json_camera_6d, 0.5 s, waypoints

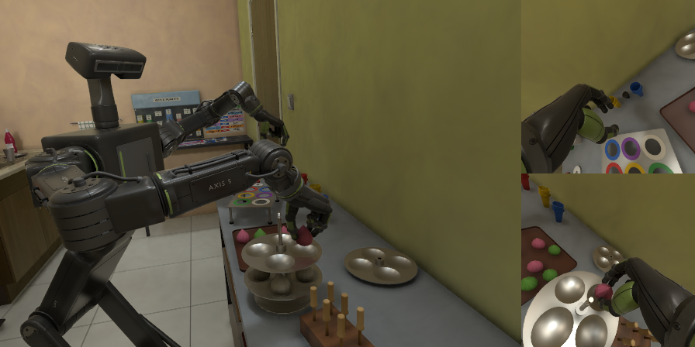R 95 129 719, -3 90 43, 89 -17 43, 27, tips 15 25 124, 24 66 125, 6 69 125, -10 41 62, -21 39 57. L 51 -98 1177, 7 97 25, -99 10 -10, 32, tips 15 -23 124, 24 -70 125, 6 -70 125, -10 -40 66, -22 -39 60. Base. Camera 479, -7 -97 -25
{"right": {"position": [0.095, 0.129, 0.719], "rotation": [-0.462, -0.393, 0.795, 0.886, -0.174, 0.429], "gripper": 0.027, "thumb": [0.015, 0.025, 0.124], "index": [0.024, 0.066, 0.125], "middle": [0.006, 0.069, 0.125], "ring": [-0.010, 0.041, 0.062], "little": [-0.021, 0.039, 0.057]}, "left": {"position": [0.051, -0.098, 1.177], "rotation": [0.116, 0.241, -0.964, -0.991, 0.095, -0.095], "gripper": 0.032, "thumb": [0.015, -0.023, 0.124], "index": [0.024, -0.070, 0.125], "middle": [0.006, -0.070, 0.125], "ring": [-0.010, -0.040, 0.066], "little": [-0.022, -0.039, 0.060]}, "base": [0.000, 0.000, 0.000]}

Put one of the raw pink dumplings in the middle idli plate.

{"right": {"position": [0.096, 0.151, 0.723], "rotation": [-0.454, -0.395, 0.799, 0.890, -0.171, 0.422], "gripper": 0.013, "thumb": [0.016, 0.028, 0.124], "index": [0.024, 0.064, 0.125], "middle": [0.006, 0.068, 0.124], "ring": [-0.010, 0.041, 0.062], "little": [-0.021, 0.039, 0.057]}, "left": {"position": [0.051, -0.098, 1.177], "rotation": [0.116, 0.240, -0.964, -0.991, 0.095, -0.095], "gripper": 0.032, "thumb": [0.015, -0.023, 0.124], "index": [0.024, -0.070, 0.125], "middle": [0.006, -0.070, 0.125], "ring": [-0.010, -0.040, 0.066], "little": [-0.022, -0.039, 0.060]}, "base": [0.000, 0.000, 0.000]}
